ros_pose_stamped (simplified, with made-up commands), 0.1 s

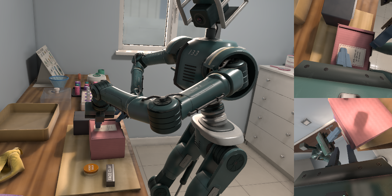R 387 -60 129, 55 82 -18, -31 -1 -95, 25. L 474 -14 114, 3 -51 -86, -100 0 -4, 0. Base. Camera 534 936 545, -25 -92 -31, -97 24 7
right_pose: {position: {x: 0.3875, y: -0.0597, z: 0.1287}, orientation: {x: -0.701, y: 0.314, z: -0.106, w: 0.631}}
right_gripper: {position: 0.0246}
left_pose: {position: {x: 0.4741, y: -0.0140, z: 0.1136}, orientation: {x: 0.680, y: -0.685, z: 0.198, w: 0.173}}
left_gripper: {position: 0.0000}
base: {forward: 0.0000, left: 0.0000, turn_left: 0.000}

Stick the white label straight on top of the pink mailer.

right_pose: {position: {x: 0.3828, y: -0.0981, z: 0.1491}, orientation: {x: -0.702, y: 0.314, z: -0.105, w: 0.631}}
right_gripper: {position: 0.0503}
left_pose: {position: {x: 0.4654, y: -0.0138, z: 0.1191}, orientation: {x: 0.680, y: -0.685, z: 0.195, w: 0.173}}
left_gripper: {position: 0.0004}
base: {forward: 0.0000, left: 0.0001, turn_left: 0.000}
